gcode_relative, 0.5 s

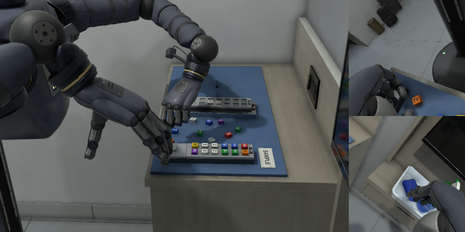R 319 -348 261, 0 0 -100, 100 0 0, 96, tips 15 -12 123, 21 106 124, 4 106 125, -13 107 122, -28 104 102. L 391 101 51, -2 -3 -100, 64 77 -3, 10, tips 18 -30 106, 18 -65 108, 6 -43 74, -10 -40 66, -21 -39 59. Base. Camera 403 -959 643, -1 89 -47, 100 0 -3

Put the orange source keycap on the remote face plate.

T2 G91 G1 X-10.9 Y-12.1 Z-35.0 A0.3 B0.1 C-5.8 S10.2
